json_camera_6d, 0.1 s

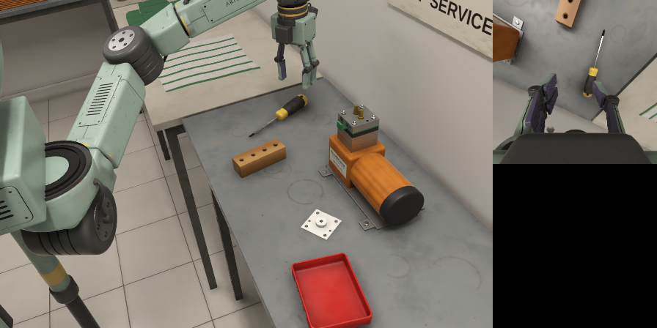R 115 -206 1028, 11 77 63, -78 -33 53, 62. Base. Camera 665, -11 -76 -64
{"arm": {"position": [0.115, -0.206, 1.028], "rotation": [-0.619, 0.550, -0.560, -0.778, -0.332, 0.533], "gripper": 0.062}, "base": [0.000, 0.000, 0.000]}

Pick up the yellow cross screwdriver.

{"arm": {"position": [0.120, -0.212, 1.081], "rotation": [-0.714, 0.510, -0.480, -0.691, -0.407, 0.597], "gripper": 0.062}, "base": [0.000, 0.000, 0.000]}
